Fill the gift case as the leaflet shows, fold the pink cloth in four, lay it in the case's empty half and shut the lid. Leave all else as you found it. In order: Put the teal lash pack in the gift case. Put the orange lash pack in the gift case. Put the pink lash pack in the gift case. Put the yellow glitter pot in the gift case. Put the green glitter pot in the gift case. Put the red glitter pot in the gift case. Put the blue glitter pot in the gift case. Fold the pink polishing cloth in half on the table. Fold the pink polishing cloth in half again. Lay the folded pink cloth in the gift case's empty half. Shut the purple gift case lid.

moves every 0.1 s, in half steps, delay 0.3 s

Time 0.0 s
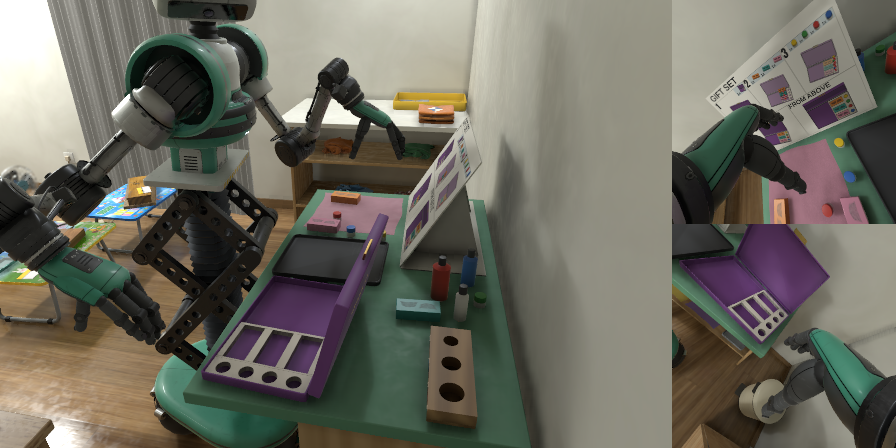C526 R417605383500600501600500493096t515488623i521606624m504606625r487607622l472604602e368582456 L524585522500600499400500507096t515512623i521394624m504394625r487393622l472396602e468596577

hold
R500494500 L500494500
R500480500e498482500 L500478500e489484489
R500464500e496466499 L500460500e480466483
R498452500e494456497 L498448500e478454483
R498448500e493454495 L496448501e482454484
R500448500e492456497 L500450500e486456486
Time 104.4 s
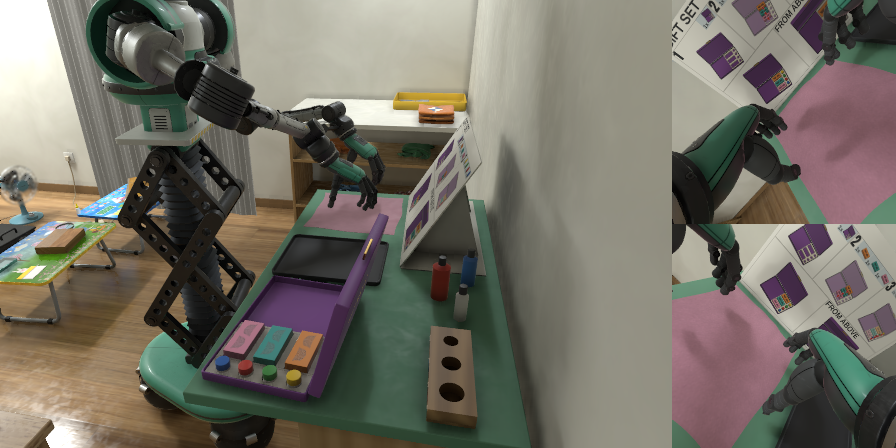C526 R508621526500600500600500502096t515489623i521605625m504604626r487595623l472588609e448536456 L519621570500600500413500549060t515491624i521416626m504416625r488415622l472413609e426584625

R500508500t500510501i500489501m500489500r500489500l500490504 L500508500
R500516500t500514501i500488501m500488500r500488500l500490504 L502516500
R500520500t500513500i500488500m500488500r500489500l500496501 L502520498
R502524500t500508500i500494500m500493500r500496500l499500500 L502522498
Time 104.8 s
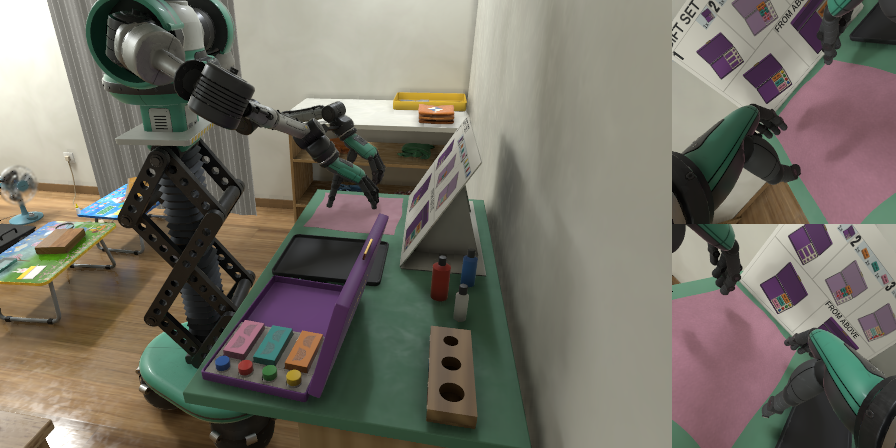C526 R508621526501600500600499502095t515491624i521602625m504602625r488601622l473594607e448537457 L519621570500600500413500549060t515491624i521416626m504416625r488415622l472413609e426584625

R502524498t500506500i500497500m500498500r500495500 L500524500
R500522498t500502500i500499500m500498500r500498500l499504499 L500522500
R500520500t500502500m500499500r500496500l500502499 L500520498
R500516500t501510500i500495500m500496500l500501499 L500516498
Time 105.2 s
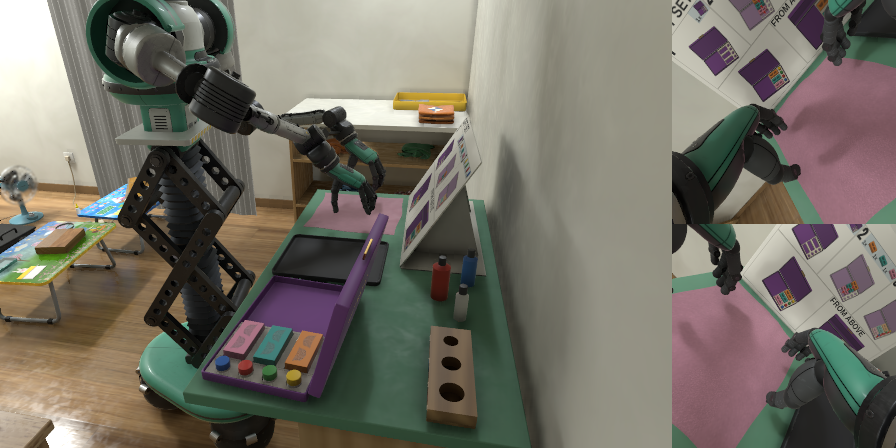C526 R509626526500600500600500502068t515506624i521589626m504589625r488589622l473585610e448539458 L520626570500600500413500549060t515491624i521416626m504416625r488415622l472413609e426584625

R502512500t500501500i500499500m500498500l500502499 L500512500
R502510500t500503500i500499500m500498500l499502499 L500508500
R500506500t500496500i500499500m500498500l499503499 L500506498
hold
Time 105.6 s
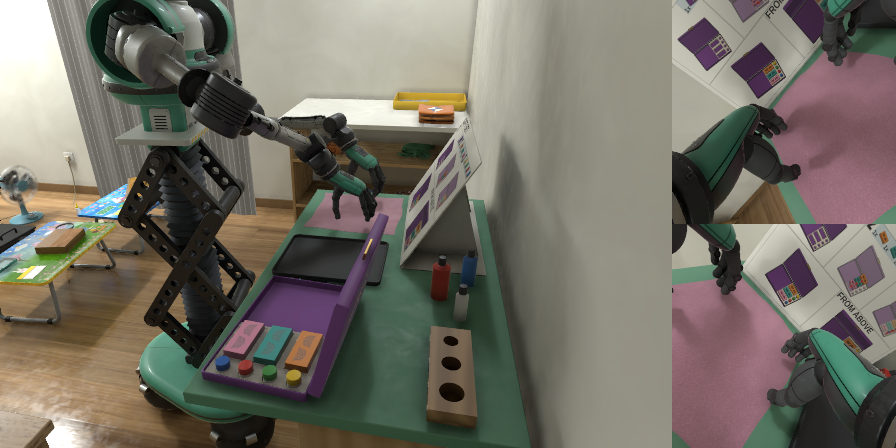C526 R509630526500600500600500502058t515513625i521585626m504587625r488585622l473584611e448541459 L520630570500600500413500549060t515491624i521416626m504416625r488415622l472413609e425584624

L500500500
Rt500499500
R500500500
hold
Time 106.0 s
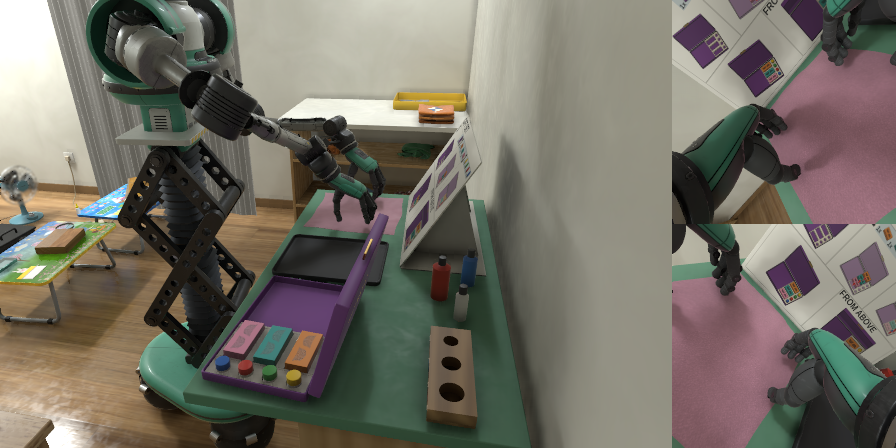C526 R509631526501600500600499502060t515509625i521584626m504584625r488585622l473583611e448542459 L520631570500600500413500549060t515491624i521416626m504416625r488415622l472413609e425584624

hold
R500502500 L500502500
R500512500 L500512500
R500520500 L500522500
R500518500 L500518500
R500510500 L500510500
R500506500
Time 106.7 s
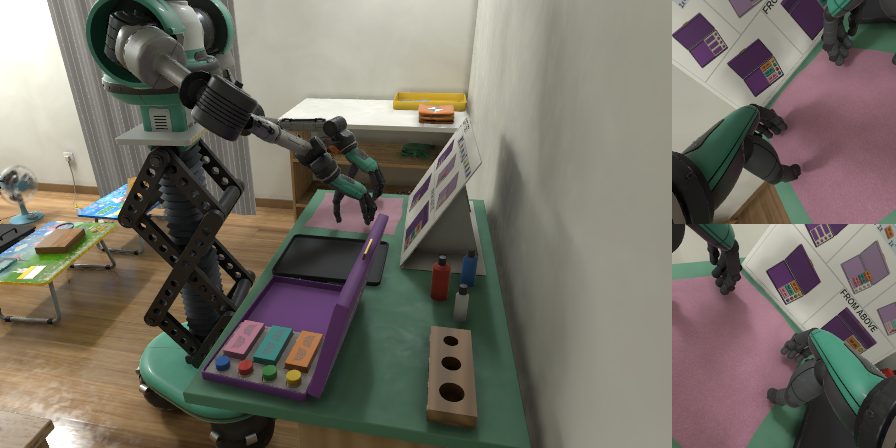C526 R509633526500600499600500502060t515509625i521584626m504584625r488585622l473583611e448543460 L520633570500600500413500549060t515491624i521416626m504416625r488415622l472413609e425584624

R500506500
hold
hold
Lm500499500
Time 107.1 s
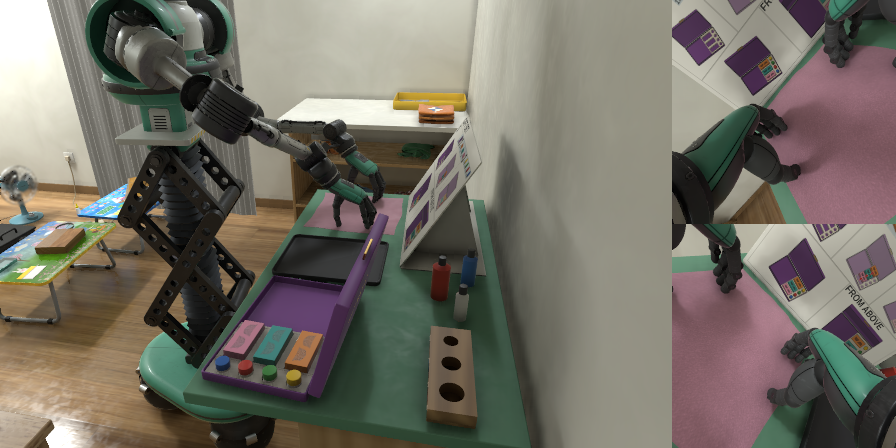C526 R509635526501600500600499502060t515509624i521584626m504584625r488585622l473583611e448544461 L520634570501600500413501549059t515491624i521416626m504416625r488415622l472413609e425584624

Li500499499
R500506500502500502500 L498508502500500502500
hold
R498504500500500500500
Li500500501m501499501
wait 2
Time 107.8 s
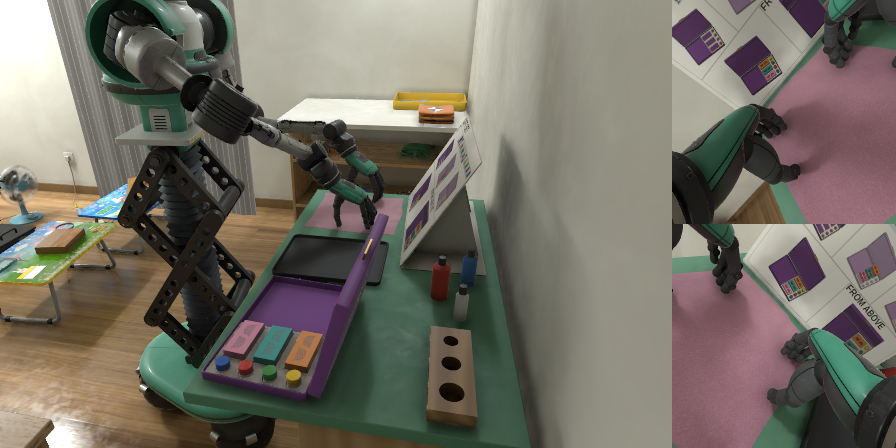C526 R509635526500600500600500502060t515509624i521584626m504584625r488585622l473583611e447544461 L520634570501600499413501549060t515490624i521416625m504416625r488415622l472413609e425584624

Lt500501501
Rt500503500i500497500m500497501r500497500 Lt500496501i500503500m500503501r500503500l500503500
R500506500t500509500i500492500m500491500r500491500l499499498 Lt500491500i500509500m500509500r500509500l500509500
Rt500512500i500488500m500488500r500488500l499496498 L500508502t500490500i500511500m500512500r500512500l500512500
Rt500511500i500489500m500495500r500489500l500495498 Lt500490500i500511500m500502500r500511500l500510500
Rt501498500i500494500m500503500r500495500l500492499 L498508502t500489500i500506500m500497500r500505500l500504500
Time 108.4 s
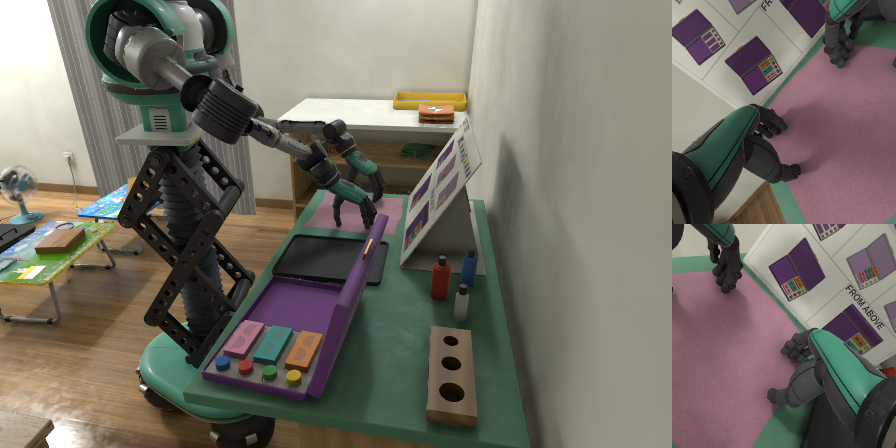C526 R509635526500600500600500502058t515510624i521582626m504584625r488583622l473583611e448544461 L520634570501600499413501548058t515490625i521418626m504416626r488417622l473416609e425584624

Rt501505499i500496499m500497499r500497500l500493500 Lt501494499i500503499m500504499r500504500l500503500
Rt502517497i500490498m501493499r499498500l500494500 Lt501483497i500508498m500510499r500503500l500504500
Rt503528494i500485496m501489498 L502506500t502473493i500514497m500514498r500504500
Rt503528493i500484496m500491498r500497500l500497500 Lt503472492i500514496m500513497r500503500l500504500
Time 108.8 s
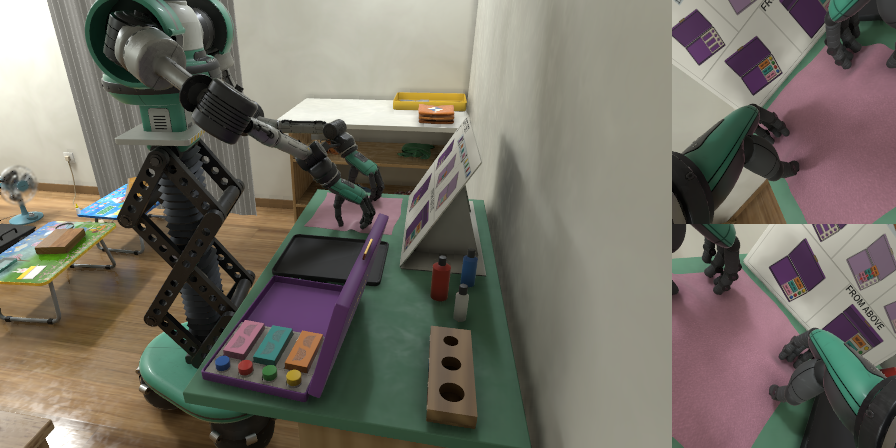C526 R509635526500600500600500502047t514515625i521573626m504580625r488571622l473575609e448544461 L520634570501600499413501549045t514484625i521429626m504419626r488429622l472427609e425584624

Rt501518494i500488497m500490498r500495500l500494500 Li500511498m500512498r500506500l500505500
Rt500505499i500494500m500492500r500493500l500493500 L498504502t500498500i500504500r500507500l500507500
R496504499t499497502i500498501r500494500l500494500 L498504502t499506503i500500501m500503501r500506500l500506500
Rt499494503m500497501r500494500l500495500 Lt499508504i500499501m500502501r500505500l500505500
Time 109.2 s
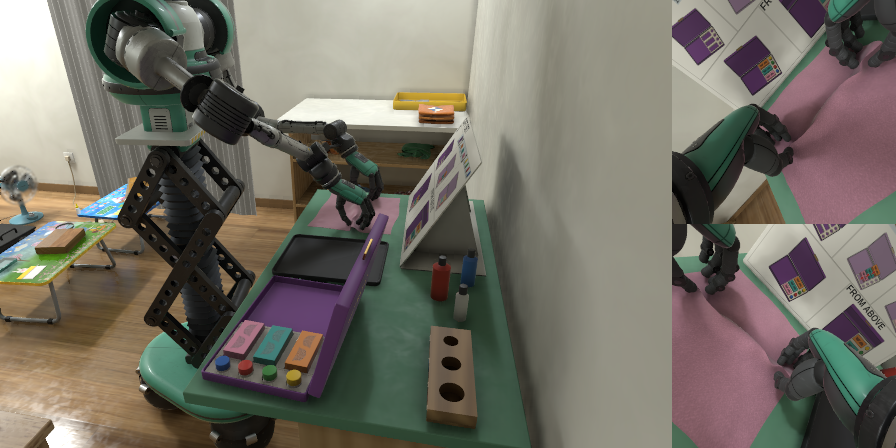C526 R510636526500600500600500502006t517542619i521557622m504569623r487568622l472570609e448544461 L520635570501600499413501549003t517457618i521444622m504433623r488434622l472432609e425585624

R498506500t499493503i500500501r500495500l500495500 L498506502t499508503r500504500l500504500
Rt499494503i500501501m500497501 Lt499506502i500499501r500503500
Rt499489503i500512502m500503502r500508499l500509500 L498508502t499505502i500498502m500502501l500502500
Rt499486503i500517502m500507502r500512500l500512500 Lt500504501r500501500
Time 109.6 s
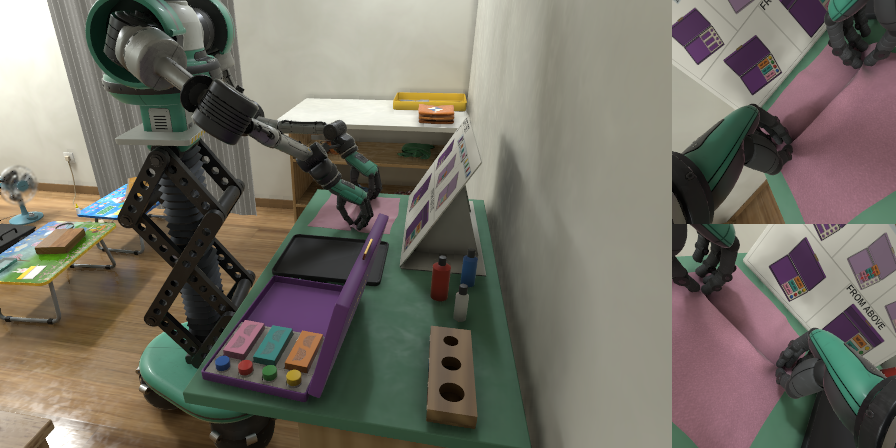C526 R510635526501600500600499502007t516539621i521556623m504565624r487560622l472562609e448544461 L520635570501600499413501549007t516462621i521444623m504436624r488441622l472439609e425584624

R500500500500500500500t499485502i500517501m500508501l500509500 L500500500500500500500r500501500l500501500
Rt499485502i500514501l500504500 Lt500502501i500498501m500503501r500502500l500502500
Rt500488501i500505500 Lm500503500
Ri500496500m500499500
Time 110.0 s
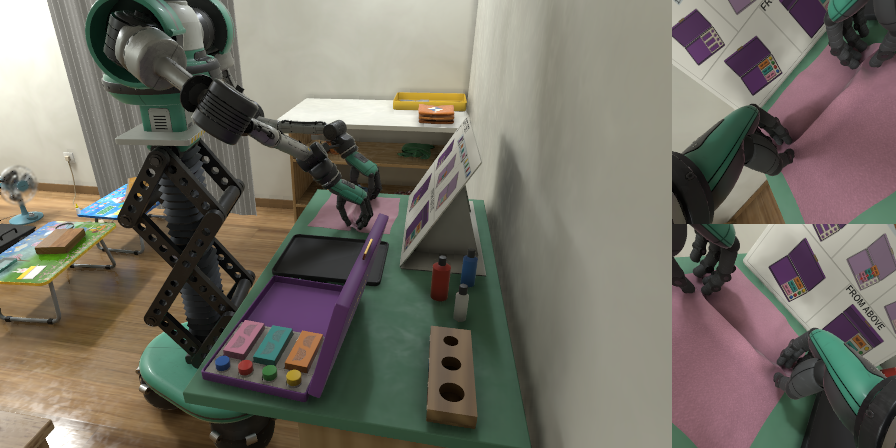C526 R509635526501600500600499502020t515531623i521566625m504567625r487567622l472570609e447544461 L520634570501600499413502549012t516467623i521445624m504436625r488444622l472442609e425584624

Ri500494500 Lt500499500i500501500m500502500r500501500l501501500
Rm500498500 Lr500501500
Lt500496499i500503499m500503499r500501500l500501500
Lt501487496i500507497m500506498r500501500l500501500
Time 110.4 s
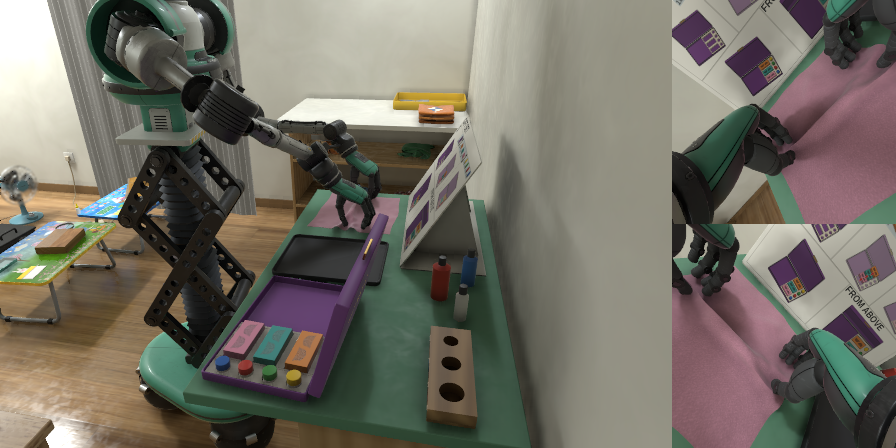C526 R510635526501600500600499502034t515523624i521572625m504571625r487569622l472572609e448544461 L521634569502600499413502549013t515469624i521444625m504438625r488446622l472444609e425585624

Rt500495501 Lt502478492i499511496m500508497r500501500
R498502500t500496501 Lt502479491i499511496m501508497
Lt502484493i499510496r500502500l500501500
R498502500t500497501 Li499511495m500504499r500502500l500502500
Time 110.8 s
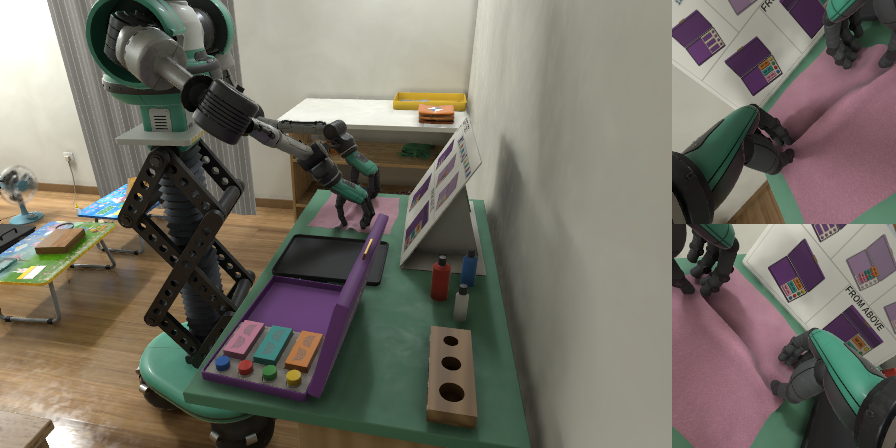C526 R510635526501600500600499502033t515522624i521570625m504569625r487569622l472572609e448544461 L521634569501600499413502549000t516460622i521449623m504442624r488447622l472445609e425585624

Lt503486494i499512495r500502500l500502500
R500500500t500498500 L500500500t501508505i501499502m499498503r500503500l500504500
Lt501505504i501501501m500500502r500504500l500504500
Lt502502503i501503500m500502502
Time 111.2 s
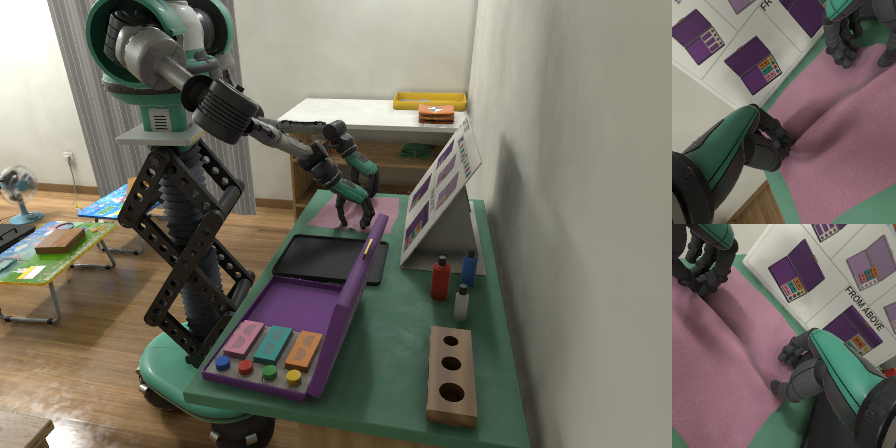C526 R510635526501600500600499502032t515522625i521570625m504569625r487569622l472572609e448544461 L520634570501600499413502549000t514455620i520448624m504447623r488449622l472447609e425585624

Rt499499500 Lt501497501i501504499m500504500
Rt499500500 Lt501496501m500505500
Lt501495500i500504499m500505500
Ri500501500m500501500r500502500l500501500 Lt502493499i499503499m500502499
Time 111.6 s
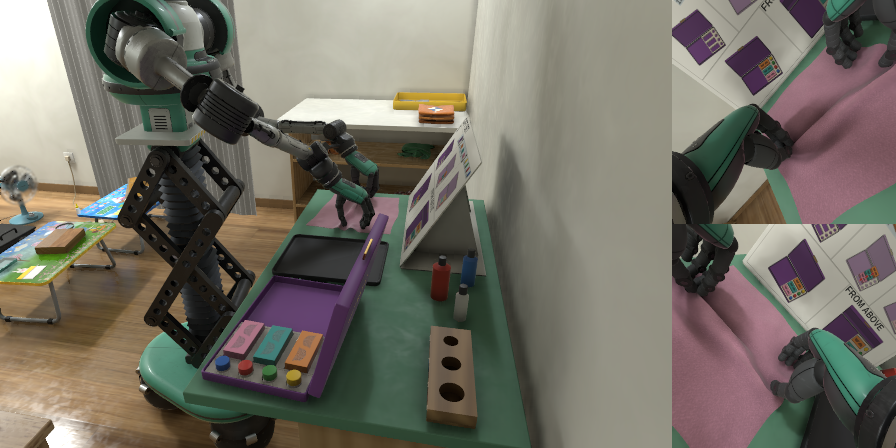C526 R510635526501600500600499502033t515522625i521570625m504569625r487569622l472572609e448544461 L520634570501600499413502549000t514459624i521449625m504448626r488453622l472451610e425585624

Rt500496500i500504500m500504500r500505500l500504500 Lt503486495i498508497m501504498
Lt504475490i498513495m501507496
Lt505469485i498515493m501509495
Rt500497500
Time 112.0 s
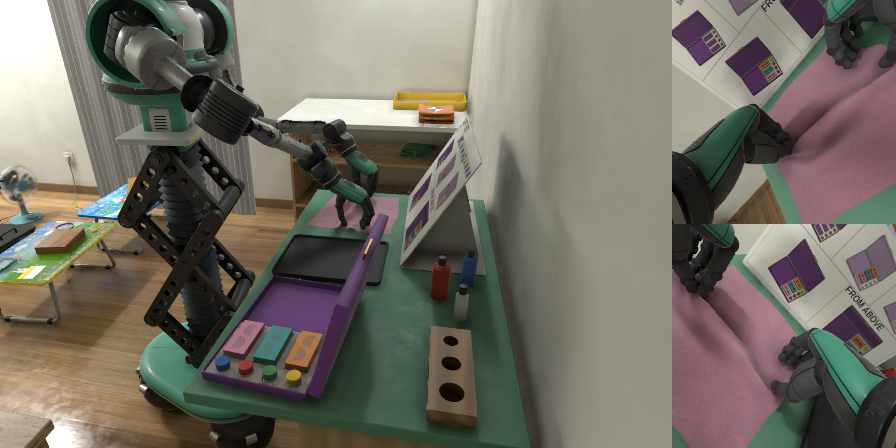C526 R510635526501600500600499502033t515522625i521570625m504570625r487571622l472572609e448544461 L520634570501600499413502549000t514458625i521451625m504451626r488453622l472451609e425584624

hold
Lt505473487
Rt500499500
hold
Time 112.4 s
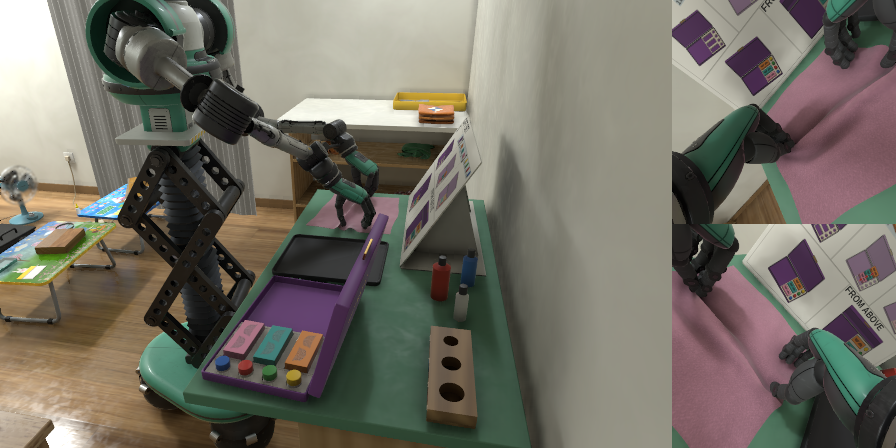C526 R510635526501600500600499502040t515519624i521574625m504573625r487574622l472576609e448544461 L520634569501600499413502549000t513454624i522451625m504451625r488453622l472451609e425585624

hold
Rt500500499
Rt500504500i500496500m500496500r500495500l501496500
Rt500505500i500495500m500495500r500494500l501494500
Ri500495500m500495500r500494500
Rt500504500i500495500m500495500r500494500l500495500
Rt500504500i500495500m500495500r500494500l500495500
Rt500504500i500495500m500495500r500494500l500495500
Rt500504500i500495500m500495500r500494500l500495500
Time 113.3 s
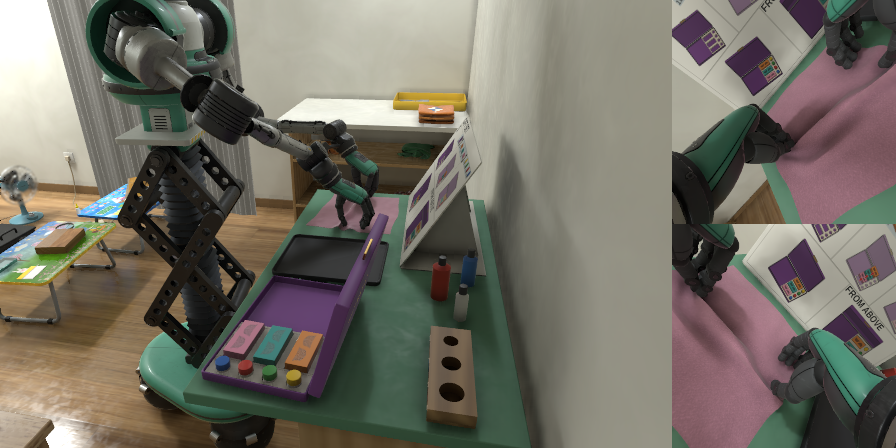C526 R510635526501600500600499502030t515523624i521568625m504568625r487568622l473570609e448544461 L520634569501600499413502549000t513454624i522451625m504451625r488453622l472451609e425585624

Rt500505500i500495500m500495500r500494500l500495500
Rt500505500i500495500m500495500r500494500l500495500
Rt500505500i500494500m500495500r500494499l500495500
Rt500505500i500494500m500495500r500494499l500495500
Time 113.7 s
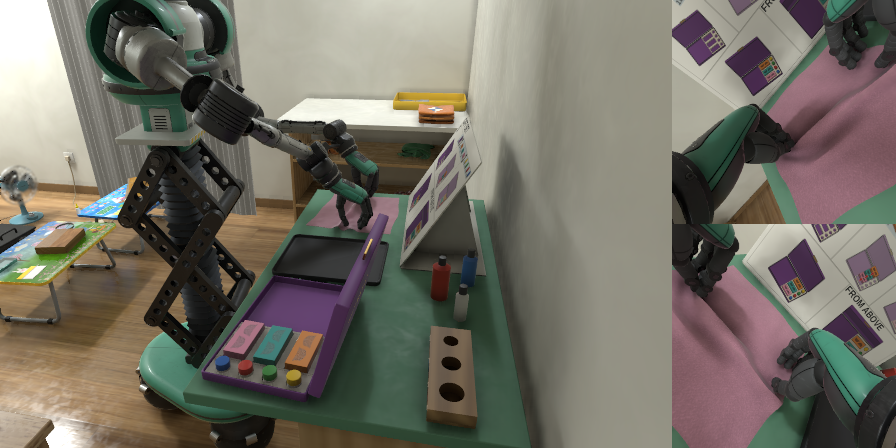C526 R510635526501600500600499502019t515527624i521562626m504561625r487560622l473563609e448544461 L520634569501600499413502549000t513454624i522451625m504451625r488453622l472451609e425585624

R500502500t500505500i500494500m500495500r500494500l500495500
Rt500506500i500494500m500495500r500495500l500495500
R500504500t500507500i500494499m500494500r500496500l500495500
R502504500t500508499i500494498m500494499l500495500
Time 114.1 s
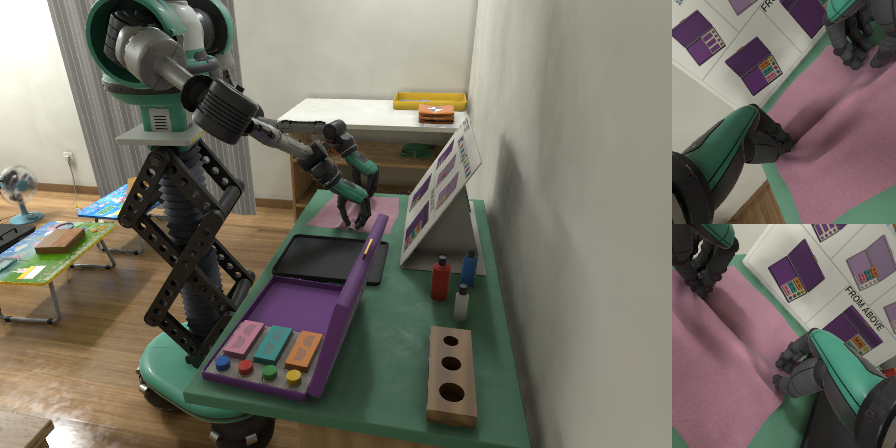C526 R510635526501600500600499502007t515533625i521555626m504555626r487552621l472557609e448544461 L520634569501600499413502549000t513454624i522451625m504451626r488453622l472451609e425585624

R502504500t501511497i500495498m500497499
R502502500t502522492i499490496m500494497
R500502498t503531486i498485493m501492495
Rt503531486i498483492
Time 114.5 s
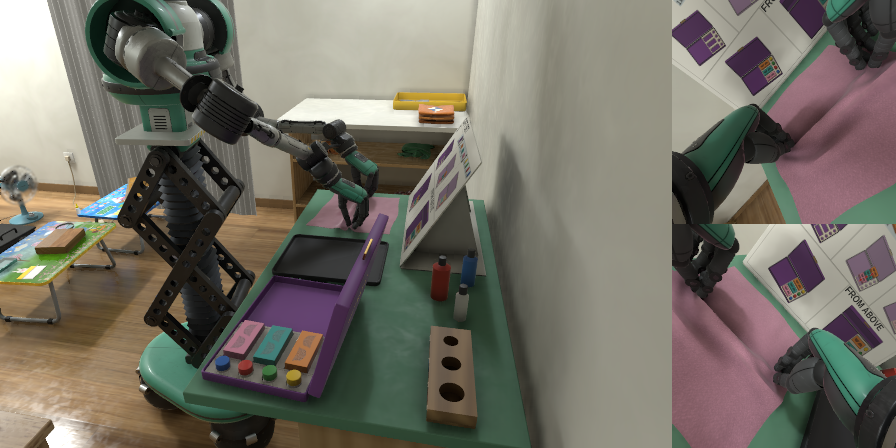C526 R510635526501600500600499502000t515535626i521549625m504550626r487547622l472550609e448544461 L520634570502600499413502549000t513453624i522451625m504451626r488453622l472451609e425585624

hold
Rt505521490m500494497
hold
R500502500
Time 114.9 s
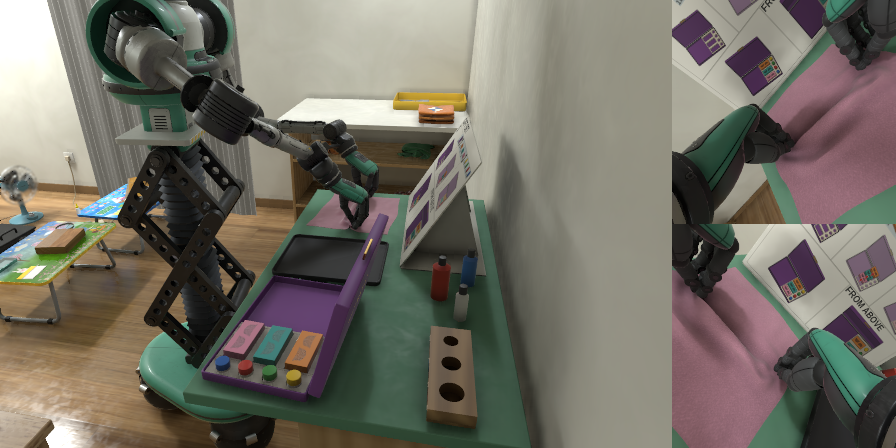C526 R510635526501600500600499502000t513546622i520549625m505548624r487547622l472549609e448544461 L520634569501600499413502549000t513453624i522451625m504451625r488453622l472451609e425585624

hold
hold
R500502500t505521489
hold
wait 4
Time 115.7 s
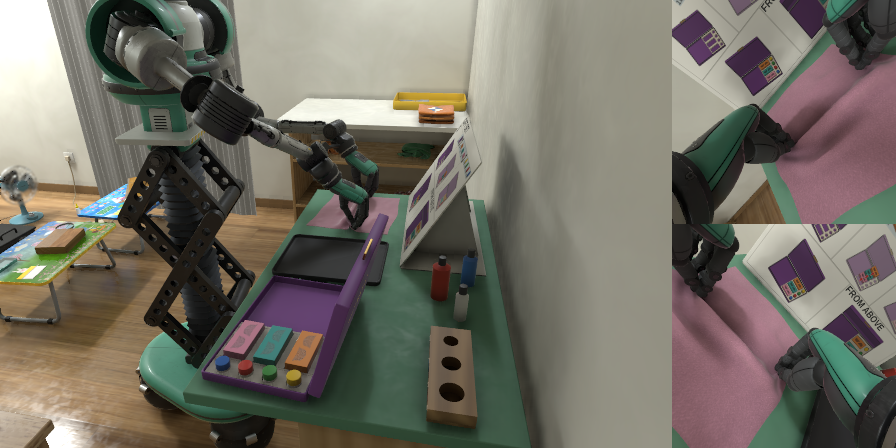C526 R510635526501600500600499502000t513546622i520550625m504548625r487547622l472549609e448544461 L520634569501600499413502549000t513453624i522451625m504451625r488453622l472451609e425585624

hold
hold
R500500500
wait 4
R500482500 L500484500
R500466500 L500468500
R502472500 L500472500
R500490502
R500498500
Ri499485493m500495496r500504500l500503500 Lt502503500i499499500m500499499r500496500l500498500
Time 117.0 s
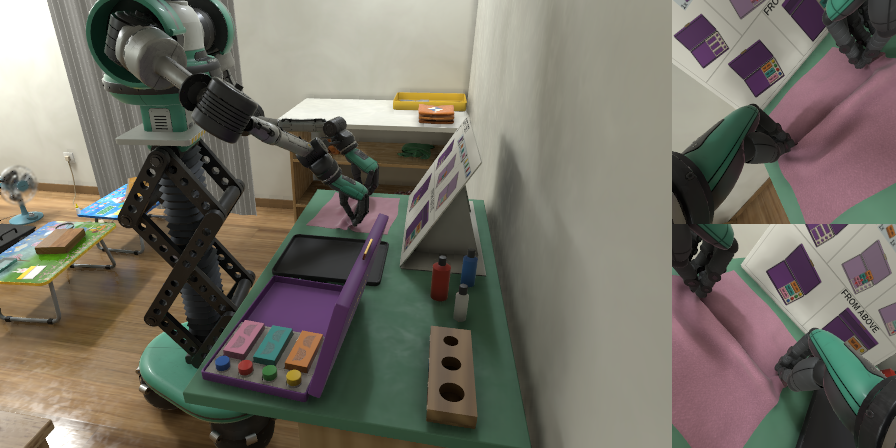C526 R510631526501600500600499502000t513546622i520550625m504548625r487547622l472549609e447542459 L520630570501600499413502549000t513453624i522451625m504450626r488453622l472451609e425584624

Rl500504500 Lt501504500i500498500m500499500l500496500
Ri497486493 Lt501501499
Rt503516492i495492496m501494497 Lt501497499i500501500
Rt502508496i497496498m501496498 Lt501496499i500502500m500501500
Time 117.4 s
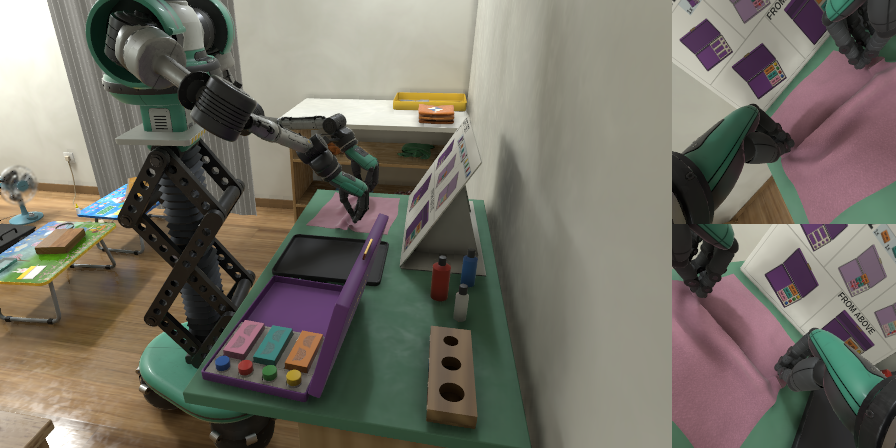C526 R510630526501600500600499502000t514548621i524547625m504548624r487549621l472551609e447542459 L520630570501600499413501549000t513456624i522450626m504449625r488451622l472450609e425584625

R498500500t501503498i499498499m500499499r500503500l500503500 Lt501500500i500499500m500498500r500497500l500497500
Rt500488502i500511503m499511502r500512501l499509501 L498500502t501511501i500490501m500491501r500492500l498489501
R494500499t499472503i501525503m500522501r500517501l499517501 L498500504t501522501i500479501m499482501r500481500l499483501
R492500497t499467503i501524502m500525502r501518500l501519500 L495500505t501523500i500480500m500482500r500478500l500484500
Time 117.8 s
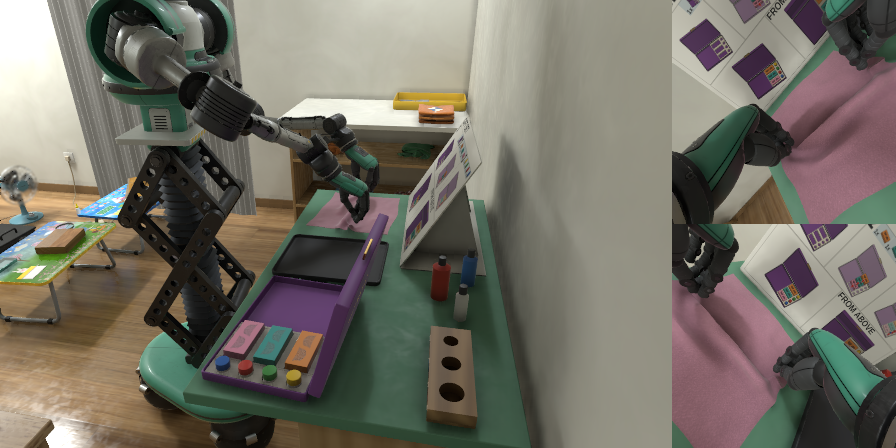C526 R510630526501600500600499502000t514551620i523547624m504550625r487551622l472553609e447542459 L520630570501600499413502549000t513456624i522449626m504449626r488449622l472447609e425584624

R490500497t500477502i501519500m501515500l501514499 L495500505i499484498m501488498r500485500l501490499
R490500499i499509499r500508499l501508499 L493502507t501506500m501492499l501492499
R490502499i498504499 L493502507i499496499
R490502497t501499501 L495502507
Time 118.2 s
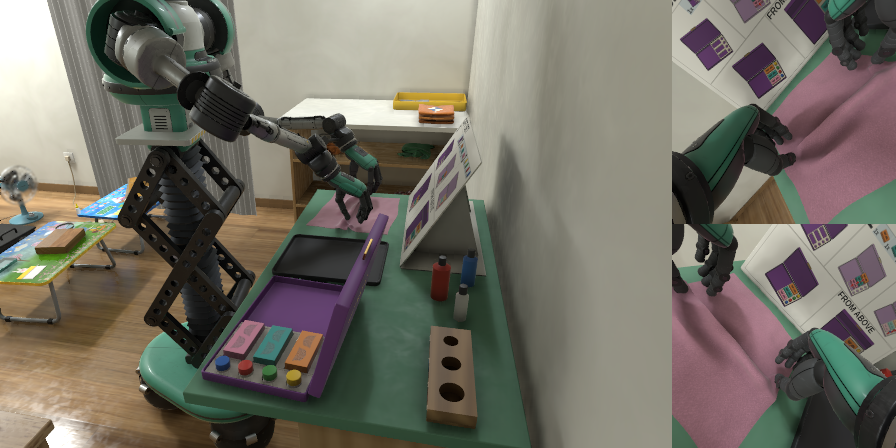C526 R509630526501600500600499502033t513523623i524570627m503573626r488571622l472573610e446542458 L520630570501600499413502549033t514478625i522431626m503431626r488428622l471429610e424584625

R490500499i499500500 L495500507
R492500499 L495500505
Rt501501500i499499499 L496500503
R496500498
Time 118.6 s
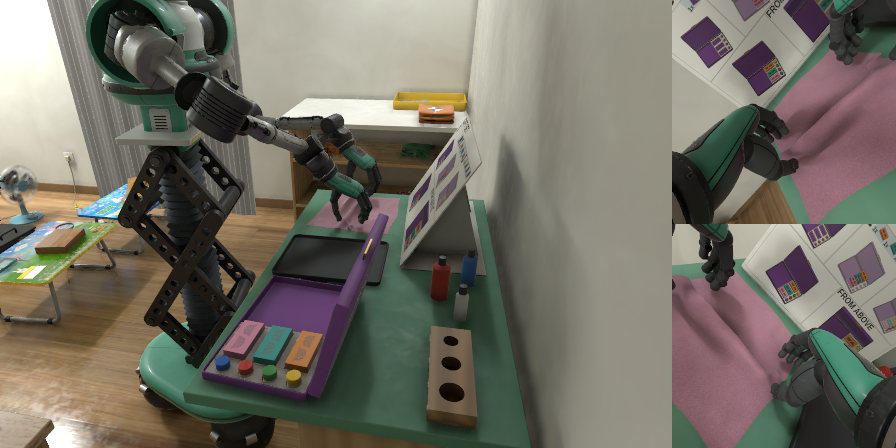C526 R507631525501600500600499502043t514517624i522576626m504575626r487576621l472578609e446543457 L518630572501600499413502549042t515482625i521425625m504425625r488425622l472423609e423585627

Ri499500500 L500500502
hold
hold
hold
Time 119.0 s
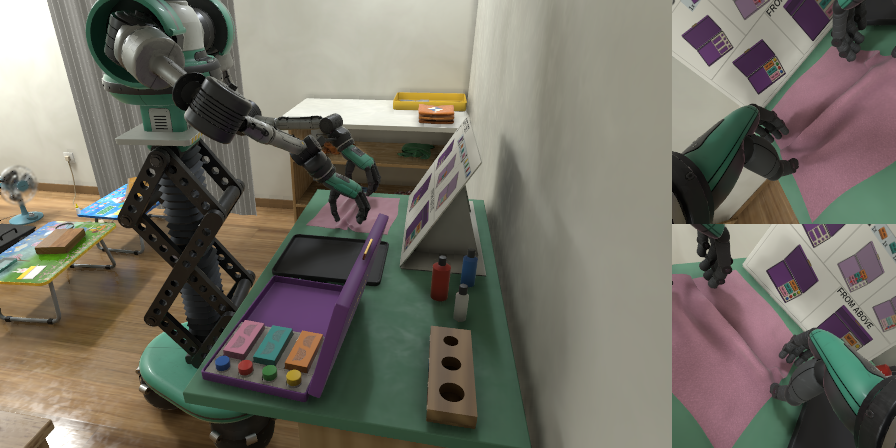C526 R506631525501600500600499502042t514518624i521575625m504575626r487576621l472578609e445543457 L518630572501600499413502549042t515482625i521425625m504425625r488425622l472423609e422585627

R500510500 L500508500
R500524500 L500524500
R500526500 L498526500
R500514502 L500516500
R500506502 L500508500
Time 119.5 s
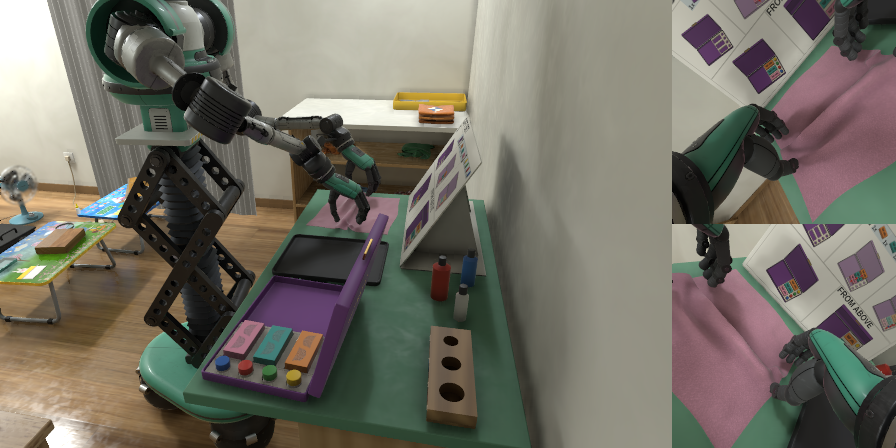C526 R506632525501600500600499502042t514518624i521575626m504575626r487576621l472578609e445544458 L518632573501600499413502549042t515482625i521425625m504425625r488425622l472423609e422585627

R500506500
Lt500499499
hold
Rt501500501m500500499
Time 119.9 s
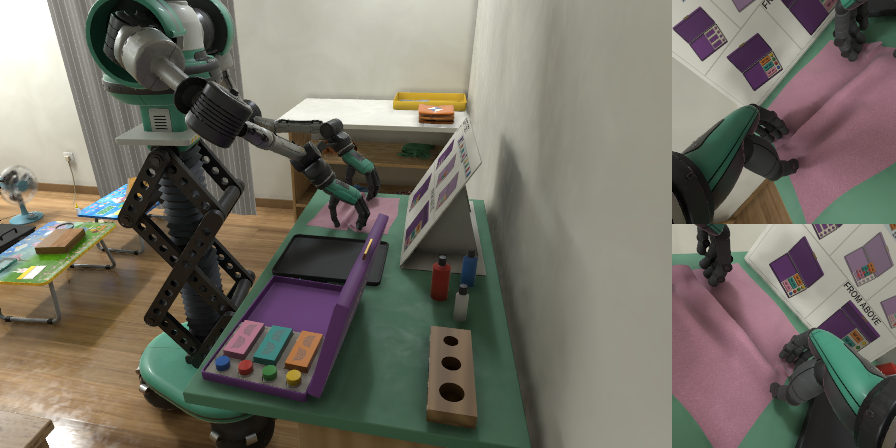C526 R506635525501600500600499502042t514518624i521575626m504575626r487576621l472578609e445545458 L518634573501600499413502549042t515482625i521425625m504425625r488425622l472423609e422585626

Lt500499500
hold
Rm500500501
R500504500500500502500t502500500
hold
Lt500498501
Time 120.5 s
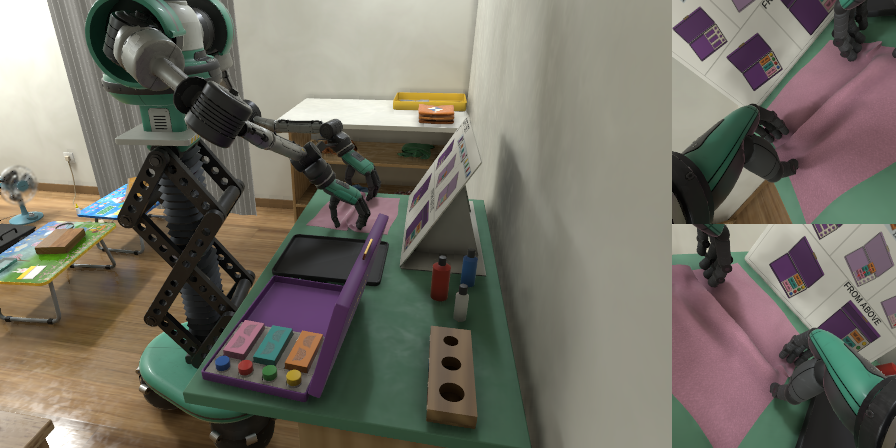C526 R506635525501600500600499502042t514518625i521575626m504575625r487576621l472578609e445545458 L518634573502600499413502549042t515482624i521425625m504425625r488425622l472423609e422585626

hold
Lm500499500
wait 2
Rt501504500i500496500m500496500r500497500l500497500 Lt500494500i500503500m500504500r500504500l500503500
Rt501506500i500494500m500495500r500495500l500495500 Lt500493499i500504500m500505500r500506500l500504500
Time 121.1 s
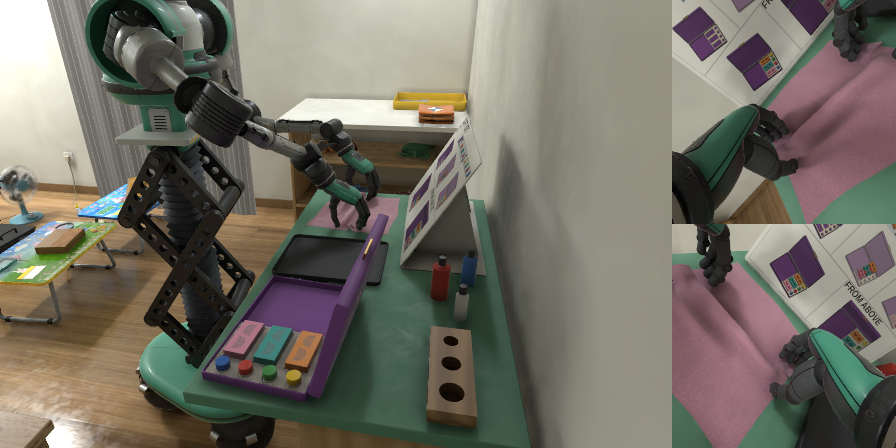C526 R506635525500600500600500502042t515518625i521575626m504575625r487576621l472578609e445545459 L518634572501600499413501549042t515482625i521425625m504424625r488425622l472423609e423585626

R498506500i500494500m500494500 L500504502i500504500m500505500l500504500
Rt500506500i500494500m500494500r500495500l500495500 Lt500493499i500504500m500505500r500506500l500505500
R500504500t500506500i500494500m500494500r500495500l500495500 Li500504500m500505500r500506500l500505500
Rt500507500i500494500m500499500r500495500l500495500 Lt500495500i500504500m500505500r500506500l501505500
Rt500507499i500494499m500500499r500495500l500495500 L500504500i500504500m500505500r500506500l501506500
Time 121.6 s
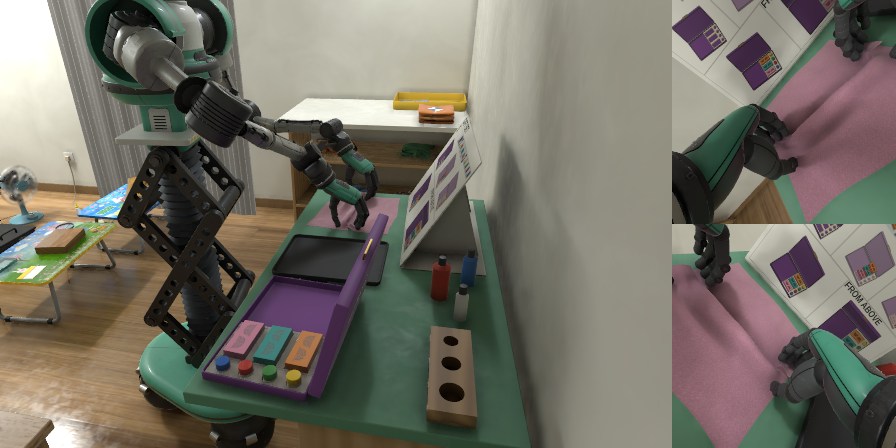C526 R506635525500600500600500502034t515521625i521568626m504572626r487571621l472572609e445545458 L518634573501600499413501549033t515478624i521430625m504430625r488431622l472428609e422585627

Rt501508499i500494499r500495500l501494500 Lt500494500i500504500m500505500r500506500l500506500
Rt501508499i500495500r500495500l501494500 Lt500493500i500504500m500505500r500506500l500505500
Rt501502499r500495500l500494500 Lt500492499i500504500m500506499r500506500l500505500
Ri500496500r500495500l500495500 Lt501491499i500504500m500506500r500506500l500506500
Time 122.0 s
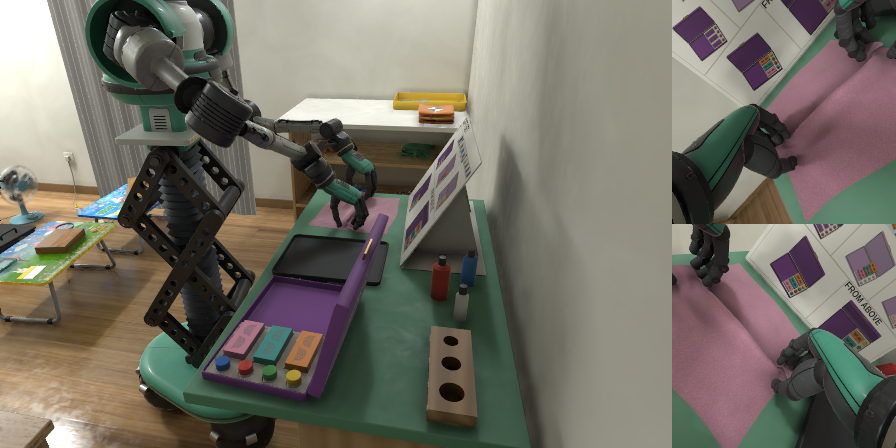C526 R505635525500600500600500502025t514526625i521560625m504570625r487564621l472565609e445545459 L518634573501600499413501549026t515477625i521435625m504436626r488439622l473435609e422585627

Ri500495500r500495500l500495500 Lt501490499i500505500m500505500r500506500l500506500
Ri500495500r500495500l500494500 Li500505500m500505500r500506499l500506500
Ri500494499r500495500l500494500 Lt500490499i500505500m500505500r500506499l500506500
R500506498i500493499r500495500l500494500 L502504500t500489499i500505500m500505500l500506500
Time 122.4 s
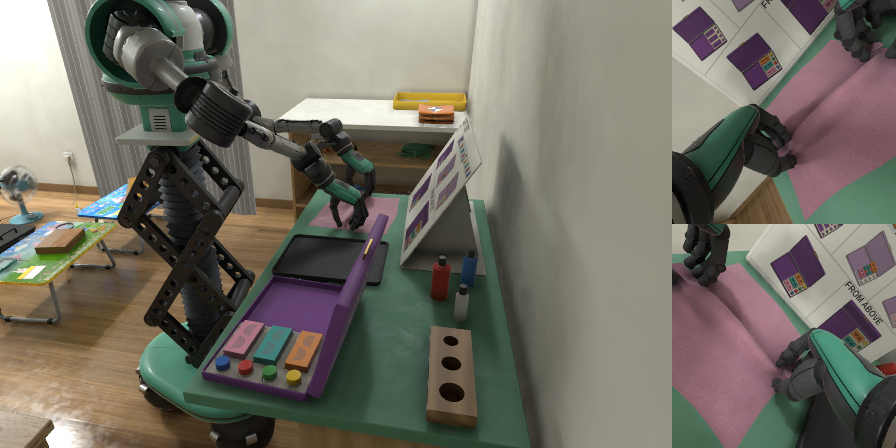C526 R506635525500600500600500502021t515527624i521556626m504570625r487557621l472558609e445545459 L518634573501600499413501549018t515475625i521441625m504443625r487447622l472443609e422585627

Ri500494499r500495500l500495500 Lt500489499i500505500m500505500l500505500
Rt500501500i500497499r500499500l500499500 Lt501490499i500505500m500506500
Rt501513497i499494497m500497499r500504500l501507500 Lt501489499i500506499
Rt502523493i499490495m501493498r500504500l501507500 L500504500t500492499m500502499
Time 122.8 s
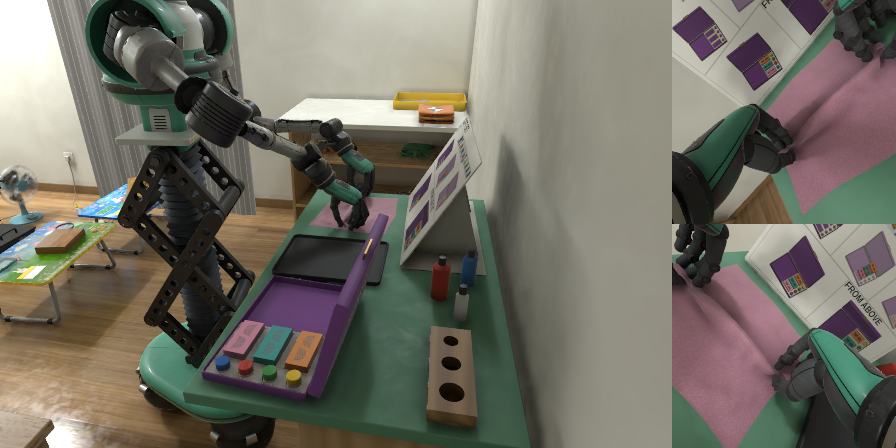C526 R506635525500600500600500502018t515527624i521550626m504570625r487551622l472550610e445545459 L518634573501600499413501549007t514469626i521447626m504448626r487453621l472450610e422585627

Rt503530489i499489494m501491498r500502500l500504500 Lt500494499i500503499m500503499
Rr500499500l500499500 Lt501484494i499509496m501506497
Rt503528490i499487494m500496500r500498500 Lt503474489i498514494m501509495
Rm500498500r500498500l500498500 L500506502t504468485i498518492m501511494
